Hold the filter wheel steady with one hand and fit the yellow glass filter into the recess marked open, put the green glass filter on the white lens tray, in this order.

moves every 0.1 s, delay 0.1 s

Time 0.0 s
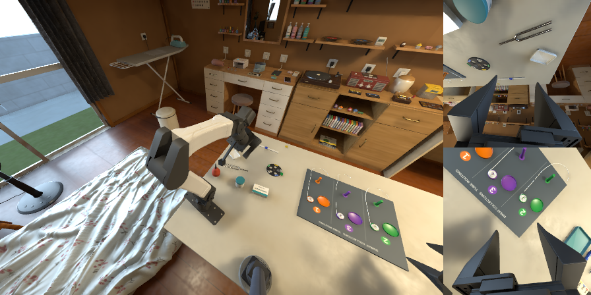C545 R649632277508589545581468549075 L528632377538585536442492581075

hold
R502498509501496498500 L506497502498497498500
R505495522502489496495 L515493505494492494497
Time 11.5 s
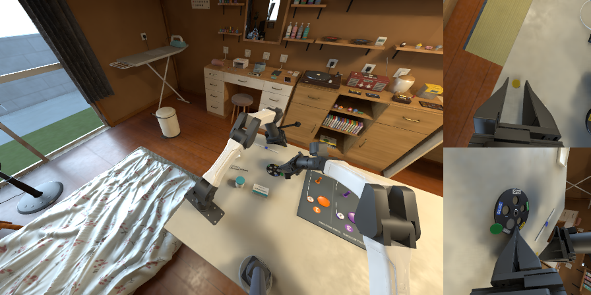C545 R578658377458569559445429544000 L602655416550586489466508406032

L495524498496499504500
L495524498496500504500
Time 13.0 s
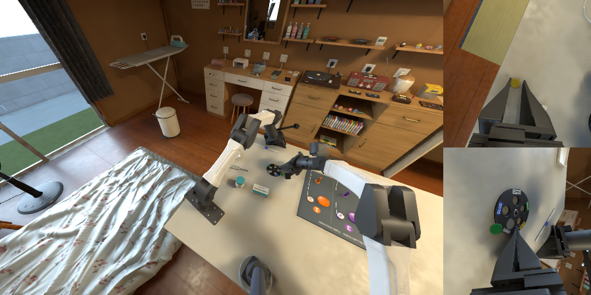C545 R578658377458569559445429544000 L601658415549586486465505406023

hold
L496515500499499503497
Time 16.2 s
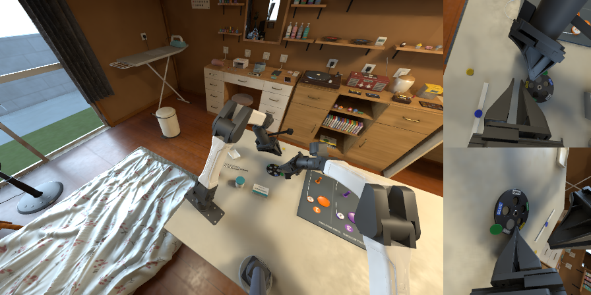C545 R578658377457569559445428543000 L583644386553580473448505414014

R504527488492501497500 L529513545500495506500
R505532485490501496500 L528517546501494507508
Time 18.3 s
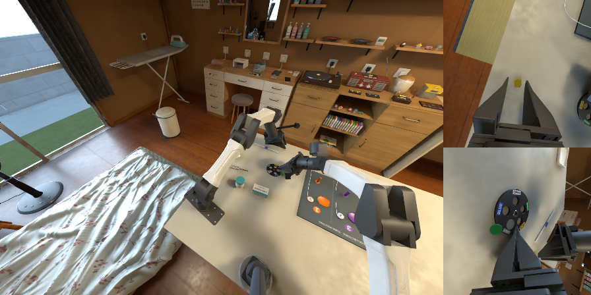C545 R578658377457569558445429543000 L599655411547586480457502410033

L499517494497501503500
L499518494497501503500
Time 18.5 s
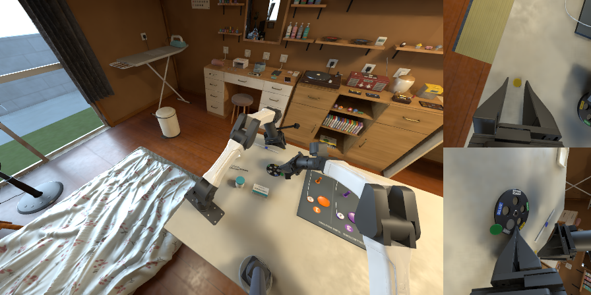C545 R578658377457569558445429543000 L599656411546586479457502410033

L499519494497501503500
L498517495497500503500
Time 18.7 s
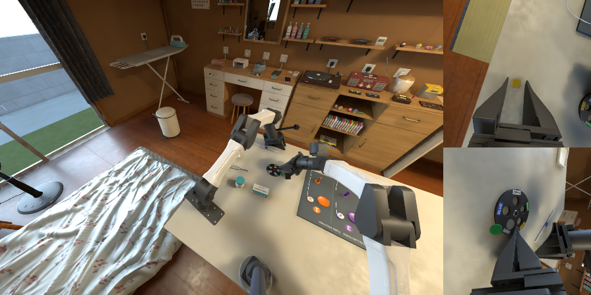C545 R578658377457569558445429543000 L599658410545586478457500410033

L499514496
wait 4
L499514496498501503497
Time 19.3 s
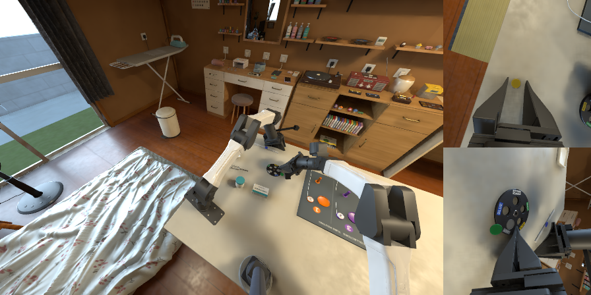C545 R578658377457569558445429544000 L599658410545586478457500410033

hold
L498514496498500503497
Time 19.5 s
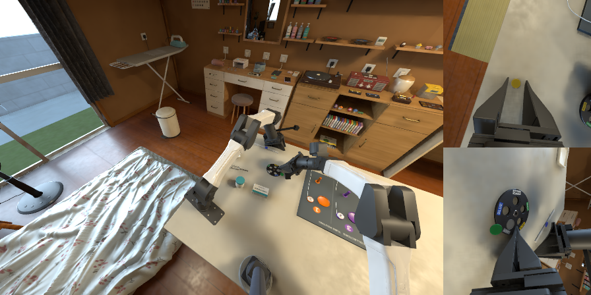C545 R578658377457569558445429543000 L599658410545586478457500410030

hold
L498514495498500502497
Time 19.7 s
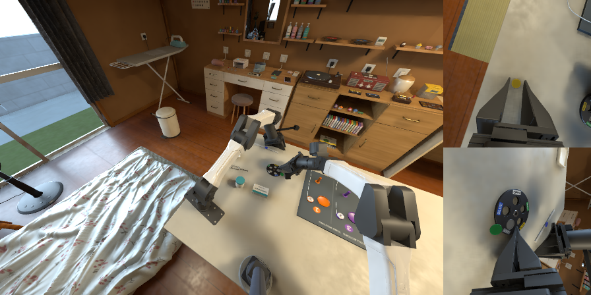C545 R578658377457569558445429543000 L599658410545586478457500410027

hold
L498515495498501503497
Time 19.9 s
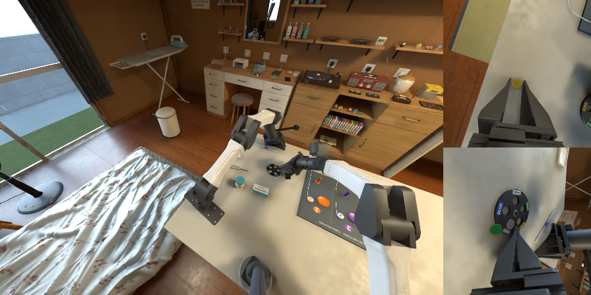C545 R578658377457569558445429544000 L599658410546586478457500410024

hold
L498514495498501504497
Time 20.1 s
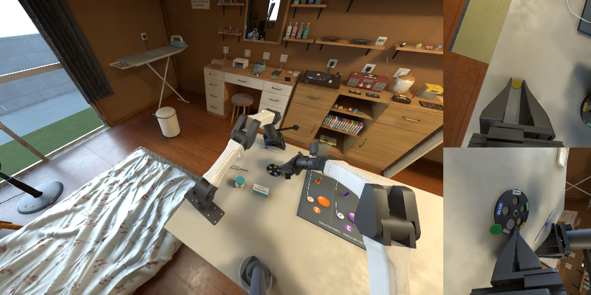C545 R578658377457569558445429543000 L599658410546586478457500410021

hold
L498514495498500504497
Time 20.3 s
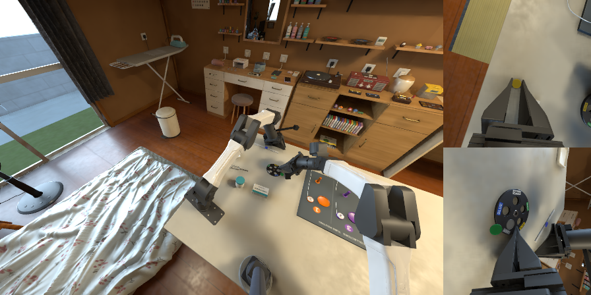C545 R578658377457569558445429543000 L599658410546586478457500410018

hold
hold
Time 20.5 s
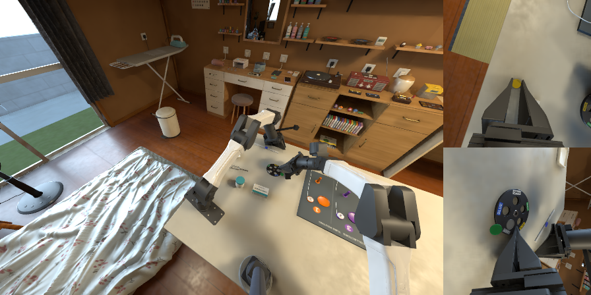C545 R578658377457569558445429543000 L599658410546586478457500410017

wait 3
L498502496499501502500
L498489495499501499500
L493473489499502494500
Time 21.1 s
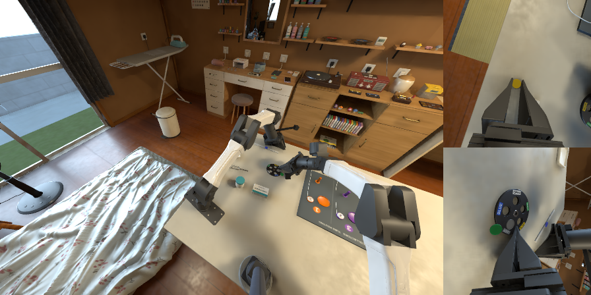C545 R578658377457569558445429543000 L599658410546586477456500410017

L487457480498503489500
L479454466499504487500
